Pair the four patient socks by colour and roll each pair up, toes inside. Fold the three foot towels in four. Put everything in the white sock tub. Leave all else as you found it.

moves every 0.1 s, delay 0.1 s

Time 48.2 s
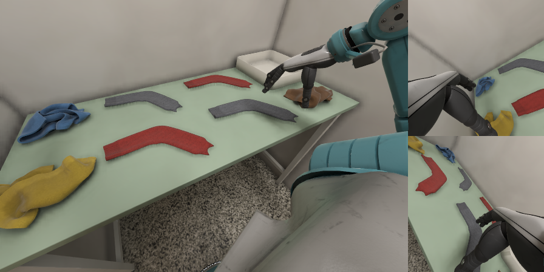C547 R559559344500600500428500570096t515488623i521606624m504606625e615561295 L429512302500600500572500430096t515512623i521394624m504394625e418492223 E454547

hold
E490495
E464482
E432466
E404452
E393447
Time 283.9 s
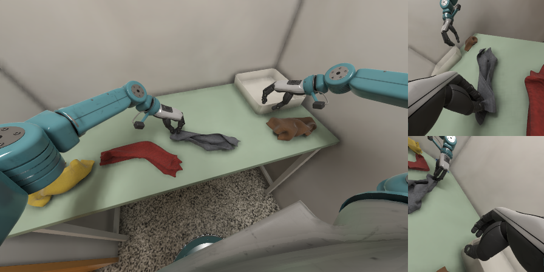C552 R565599369479596516424473559030t515525624i521569625m504569625e621539286 L468618348500600500405500468000t514461625i522448626m504449625e423552279 E478552

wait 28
R501499499t500495500i500505500m500504500 L502496500500500499500
R501498498501501501500t500492500i500508500m500508500 L505491499501499498500
R502497496 L509484499502499496500e491490499
R503497495502501502500 L512480498502500494500e491489499
R503496494502501503500 L514476497502500493500
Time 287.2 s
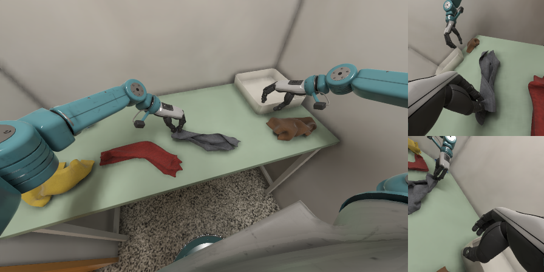C552 R566599369478596518425472560043t515518624i521576625m504576625e622538285 L470614348503600502406504467000t514461625i522448626m504449625e421550278 E478552

R504496493502502503500 L516474497502500492500
R503495493502502503500 L517472497503500492500
R504496494502502503500 L517473497503500492500
R504497494502501503500 L517473497502500492500
R504498494502501502500 L517473497502500492500
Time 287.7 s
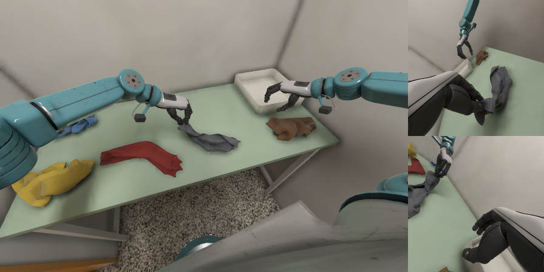C552 R567596365474594522428466561045t515517624i521577625m504577625e624533281 L479601347516598506407518468000t514461625i522448626m504449625e415546277 E478552

R503498494502501502500 L517474496503500492500e495491500
R504499493502501502500 L518474496503500492500
R505499493502501503500 L518475496503500492500
R505499494502501503500 L519474496503500492500
R504499494502501502500 L519474496503500492500
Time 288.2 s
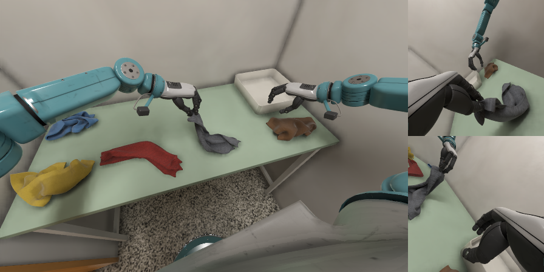C552 R569596362470592526431461561045t515517624i521577625m504577625e625531277 L489587345530595511411532469000t514461625i522447626m504449625e413542276 E478552

R504499494502500502500 L519475496503500492500
R505499494502500502500 L518475496502500492500
R504499494502500502500 L519475496502500492500
R504500494501501502500 L520475495503500492500e502495501
R504500494501501502500 L519476495503500492500e502495501
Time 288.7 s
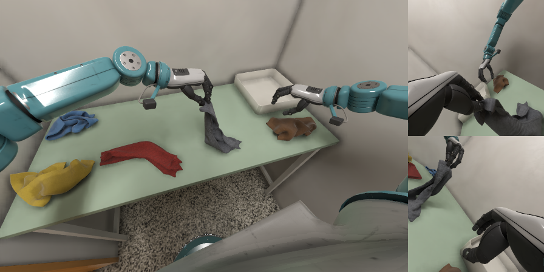C552 R571595359467590530433456560045t515517624i521577625m504577625e627535271 L500573343543589516416546470000t514461625i522447626m504448625e413541276 E478552

R504500493502501502500 L518475495503500492500
R503500493502500502500 L518474495503500492500
R504500493502501502500 L518474495503501493500
R503500492502501502500 L518474495502501493500
R503500491502501502500 L518474495502500493500
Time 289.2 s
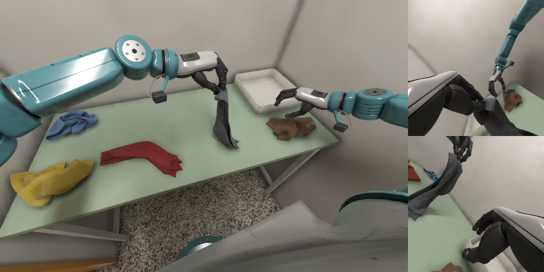C552 R575593352464587533435451559045t515517624i521577625m504577625e631537262 L511558337555581520424558473000t514461625i522447626m504448625e416537272 E478552

R503500491502501502500 L518474496502500493500
R503500491502502502500 L517474496502501493500e507494503
R502500491502503502500 L517474495502501493500
R503501491502503502500 L517474495502501493500
R503500490502503502500e500510484 L516473495502501494500
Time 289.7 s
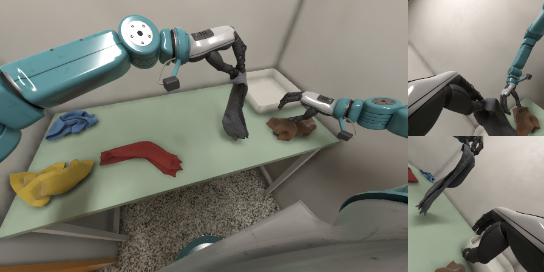C552 R575594351462585538440447559045t515517624i521577625m504577625e629542257 L520545339565573522431568476000t514461625i522447626m504448625e418535278 E478552

R503500490501503502500e500509482 L515475496502501494500
R502500491501503501500e499509486 L513477496502501495500
R502501494501502501500e499509489 L510484497502501496500
R501500496501501501500 L507488498501501497500
R501500498 L504495499
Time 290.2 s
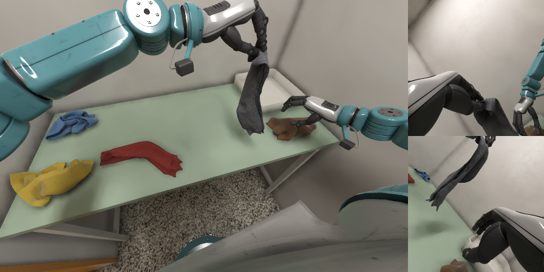C552 R576595347462582542444443561045t515517624i521577625m504577625e629547249 L527533336572566523437575480000t514461625i522447626m504448625e422534280 E478552

hold
R500500500 L500500500
hold
hold
hold
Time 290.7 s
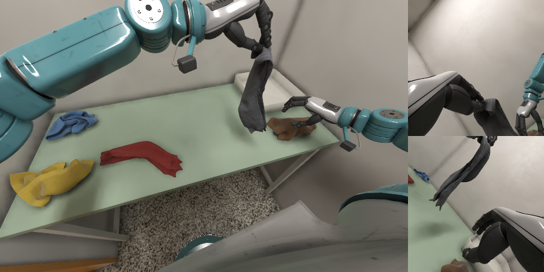C552 R576595346462582542445443561045t515517624i521577625m504577625e629547248 L528531336573565523438576481000t514461625i522447626m504448625e423534280 E478552

hold
hold
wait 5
R500500502499501501500t500497500i500503500m500502500
R499500504497501503500m500503500
R499500506495502506500t500497500e499506506 Le500499500
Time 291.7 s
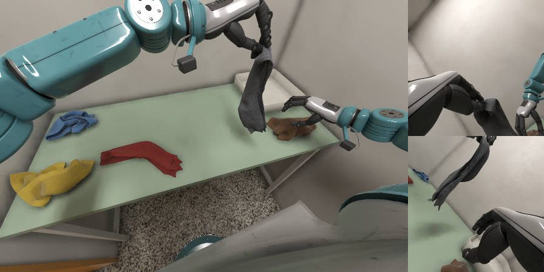C552 R576594347461582542446443562048t515515624i521578625m504578625e629547249 L528531336573565523438576481000t514461625i522447626m504448625e423534280 E478552

R499501507493503508500e499508505
R498500508492503509500e499507508
R497500507492503509500e499505509
R497500507492503510500e499506506
R498501505491503510500e499506505
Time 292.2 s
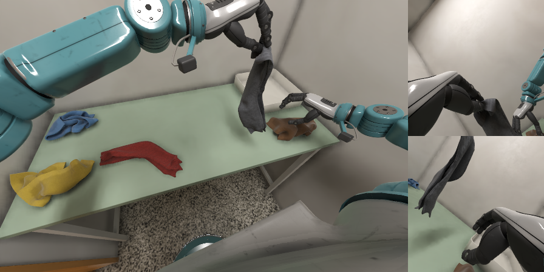C552 R575594350451581533457445572051t515513624i521580625m504580625e629550252 L528531336573565523438576481000t514461625i522447626m504448625e423533280 E478552

R498501504491503510500e499505505
R498501504491504510500e499505503 L500500500
R498500503491504510500e498508504
R498500501491503510500
R498501501491503510500e498508502
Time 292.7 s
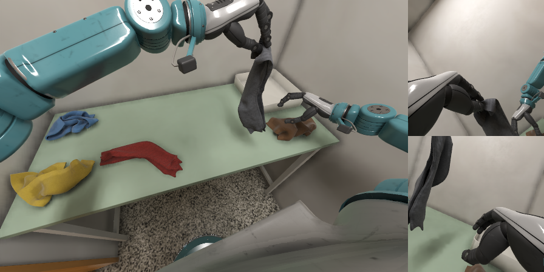C552 R574593348438575523471451582051t515513624i521580625m504580625e630552252 L530530332572565523438576480000t514461625i522447626m504448625e425532275 E478552

R497501501491503510500
R497501500491503510500e498508500
R497501499491503510500
R497501498491504510500e498508497
R496500497491504510500e497511496
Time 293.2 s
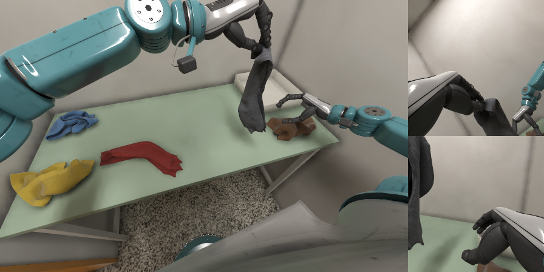C552 R572594348426566515484462591051t515513624i521580625m504580625e629556252 L530530332572565523438576480000t514461625i522447626m504448625e425532275 E478552

R495499494491503510500e498508494
R494497492492503510500e499504493
R493496489491503510500e500501489
R491495486491503510500e499503487
R490494484491503510500
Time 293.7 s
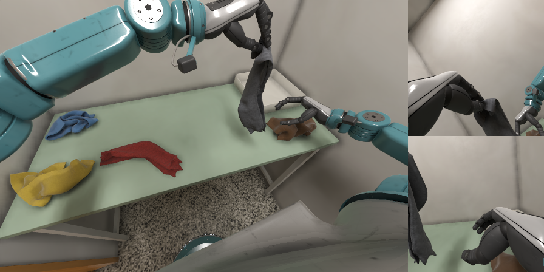C552 R568593347416553510496476597051t515513624i521580625m504580625e626560252 L528531336573565523438576481000t514461625i522447626m504448625e423533280 E478552

R490493482491504510500
R490493480491503510500
R489492479492503510500e498500480
R489492479492503509500e497501480
R490493480493503508500e498497482
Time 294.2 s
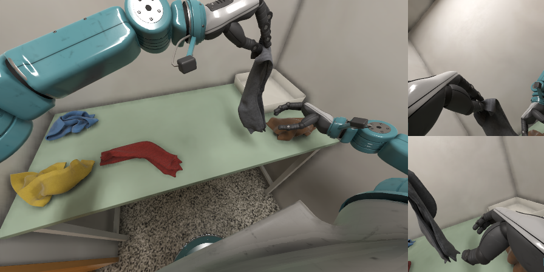C552 R563588333408539508505491600051t515513624i521580625m504580625e628558240 L530530332572565523438576480000t514461625i522447626m504448625e425532275 E478552

R492495484494502507500e499495487
R494496489496501505500e499497491
R497498495498500502500
hold
hold
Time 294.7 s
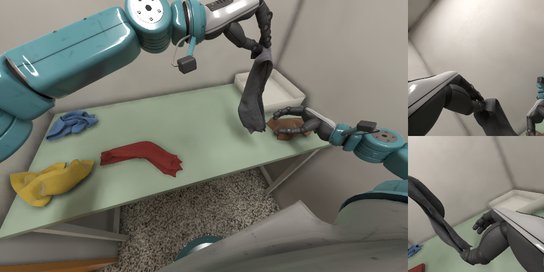C552 R560585327405531507508500600051t515513624i521580625m504580625e628556233 L530530332572565523438576480000t514461625i522447626m504448625e425532275 E478552

hold
R497501500t500504500i500498500m500497500
R492502500i500499500m500499500
R486504501t500509499i500495500m500497499
R481506502t500501500i500499500m500499500
R478506502t500505500i500496500m500497500
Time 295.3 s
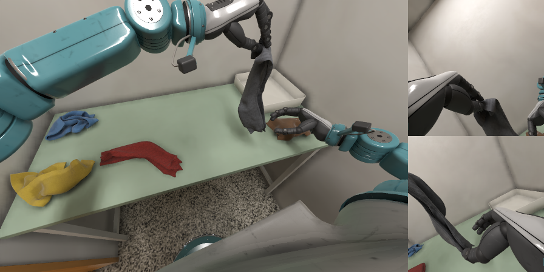C552 R557586327405531507507500600045t515518624i521578625m504578625e628556235 L530530332572565523438576480000t514461625i522447626m504448625e425532275 E478552

R477507502t500497500i500500501m500499500
R477506502t500498500
R479506502i500501500
R484505501
R489503501
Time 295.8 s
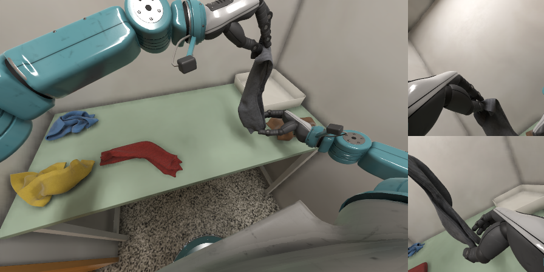C552 R545589328405531507507500600043t515518624i521576626m504576625e629558243 L530530332572565523438576480000t514461625i522447626m504448625e425532275 E478552

hold
hold
R500501500
hold
R500500500
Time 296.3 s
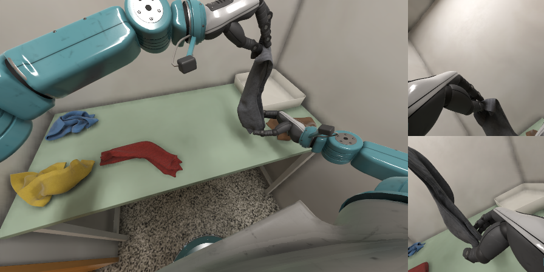C552 R542590328405531507507500600044t515518624i521576625m504577625e629558246 L530530332572565523438576480000t514461625i522447626m504448625e425532275 E478552

hold
Rt500505500i500495500m500495500
hold
Ri500495500
Rt500503500i500495500m500496500
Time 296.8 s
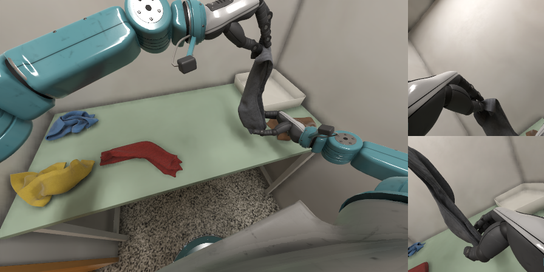C552 R542590328405531507507500600035t515522624i521572625m504572625e629558246 L530530332572565523438576480000t514461625i522447626m504448625e425532275 E478552

Rt500503500i500495500m500496500
Rt500503500i500495500m500496500
Rt500503500i500495500m500496500
Rt500504500i500495500m500496500
Ri500495500m500496500
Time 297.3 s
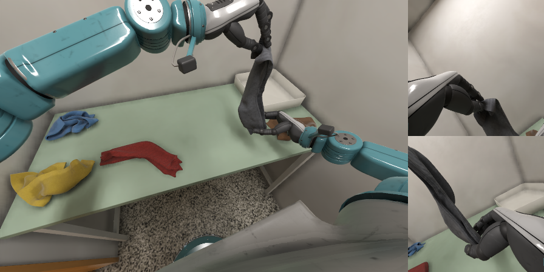C552 R542590328405531507507500600025t515526624i521565625m504566625e629558246 L530530332572565523438576480000t514461625i522447626m504448625e425532275 E478552

Rt500504500i500495500m500496500
Rt500504500i500495500m500496500
Rt500504500i500494500m500496500
Rt500504500i500494500m500495500
Rt500504500i500494500m500495500
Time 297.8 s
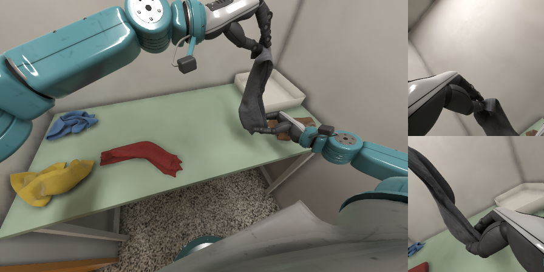C552 R542590328405531507507500600012t515531624i521556626m504560625e629558246 L530530332572565523438576480000t514461625i522447626m504448625e425532275 E478552

Rt500504500i500494499m500495500
Rt500504500i500494499m500495500
Rt500504500i500495499m500495500
Rt500505500m500495500
Rt500506500m500495500
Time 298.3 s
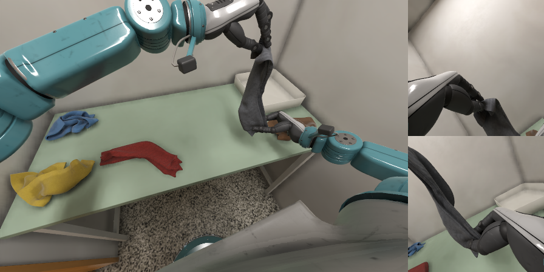C552 R542590328405531507507500600002t515535625i521551626m504552625e629558246 L530530332572565523438576480000t514461625i522447626m504448625e425532275 E478552

Rt500503500m500494500
Rt500510497i499493497m500497498
Rt501519494i498487495m501494497
Rt502528489i497482492m501492495
Rt503529488i497481491m501491495
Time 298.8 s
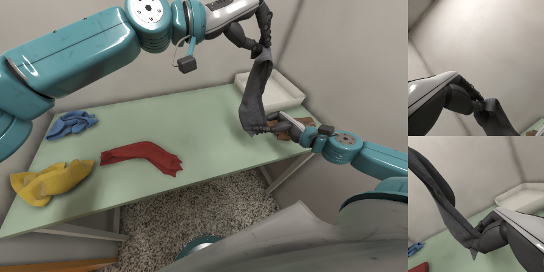C552 R542590328405531507507500600000t515536626i521550626m504550626e629558246 L530530332572565523438576480000t514461625i522447626m504448625e425532275 E478552

hold
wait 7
R500500501500500499500 L496501502
R501500503501500498500 L490503504
R502500505501500495500 L483506507500499501500
R503499507501501493500 L479509510500498502500
